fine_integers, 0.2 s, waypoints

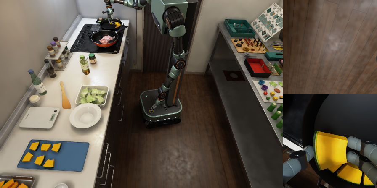R 441 -594 980, -6 19 -98, 30 -93 -20, 42, tips 0 -29 145, 12 30 147, -12 30 147. L 140 315 504, 10 10 -99, -100 4 -9, 126, tips 0 75 145, 12 -74 147, -12 -74 147. Base. Camera 534 1308 1875, -15 -66 -73, -98 21 1
44145,-59372,98000,-29105,-4520,478,4227,0,-2898,14527,1152,3033,14669,-1152,3044,14666,13957,31547,50399,-20918,21586,21,12610,0,7512,14546,1151,-7407,14654,-1151,-7407,14654,0,0,0

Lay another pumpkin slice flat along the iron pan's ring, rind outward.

44091,-59151,97011,-29113,-4523,471,2768,0,-2296,14378,1152,2452,14569,-1151,2517,14577,13941,31547,50400,-20910,21578,9,12610,0,7512,14546,1152,-7407,14654,-1152,-7407,14654,2,-1,0
